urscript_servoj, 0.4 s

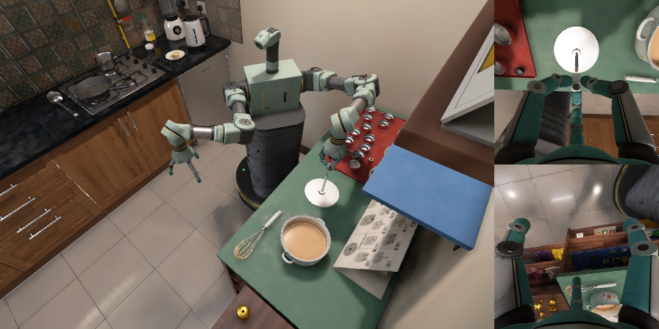R joints 98 -4 74 94 31 134 -52, 427 -485 188, 0 0 -100, 0 100 0, 142, tips 0 -82 147, 71 41 147, -71 41 147. L joints 116 20 -105 73 -102 112 -5, 567 120 217, 0 0 -100, 95 -32 0, 16, tips 0 16 145, 14 -8 145, -14 -8 145. Torso joints 245. Base. Camera 1181 -296 1069, -63 6 -77, 18 98 -6
servoj([1.7064, -0.0756, 1.2952, 1.6451, 0.5465, 2.3369, -0.9042]) # right
rq_move(0) # right
set_thumb([0.000, -0.082, 0.147]) # right
set_index([0.071, 0.041, 0.147]) # right
set_middle([-0.071, 0.041, 0.147]) # right
servoj([2.0165, 0.3530, -1.8329, 1.2758, -1.7861, 1.9518, -0.0841]) # left
rq_move(227) # left
set_thumb([0.000, 0.016, 0.145]) # left
set_index([0.014, -0.008, 0.145]) # left
set_middle([-0.014, -0.008, 0.145]) # left
set_torso([0.245])
set_base([0.000, 0.000, 0.0000])

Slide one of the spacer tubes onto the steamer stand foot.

servoj([1.9913, 0.3622, -1.8289, 1.2992, -1.7947, 1.9248, -0.0560]) # left
rq_move(253) # left
set_thumb([0.000, 0.000, 0.137]) # left
set_index([-0.005, 0.003, 0.133]) # left
set_middle([0.005, 0.002, 0.133]) # left
set_base([0.000, 0.000, 0.0002])
